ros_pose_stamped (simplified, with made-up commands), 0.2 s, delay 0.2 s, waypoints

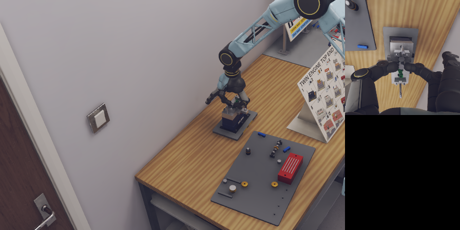R 803 -24 121, 6 0 -100, 99 13 6, 11, tips 0 -21 158, 30 106 171, 0 13 160, -30 106 171. Camera -174 1180 1424, 58 -50 -65, -73 -66 -14
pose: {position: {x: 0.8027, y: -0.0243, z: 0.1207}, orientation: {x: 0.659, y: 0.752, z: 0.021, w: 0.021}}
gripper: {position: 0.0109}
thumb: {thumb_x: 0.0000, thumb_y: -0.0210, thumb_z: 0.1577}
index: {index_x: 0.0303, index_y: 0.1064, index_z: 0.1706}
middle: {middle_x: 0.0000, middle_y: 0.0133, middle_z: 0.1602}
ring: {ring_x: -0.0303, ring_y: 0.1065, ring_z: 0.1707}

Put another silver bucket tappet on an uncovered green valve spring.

pose: {position: {x: 0.8028, y: -0.0243, z: 0.1166}, orientation: {x: 0.659, y: 0.752, z: 0.022, w: 0.021}}
gripper: {position: 0.0000}
thumb: {thumb_x: 0.0000, thumb_y: -0.0186, thumb_z: 0.1568}
index: {index_x: 0.0303, index_y: 0.1063, index_z: 0.1707}
middle: {middle_x: 0.0000, middle_y: 0.0099, middle_z: 0.1578}
ring: {ring_x: -0.0303, ring_y: 0.1070, ring_z: 0.1699}
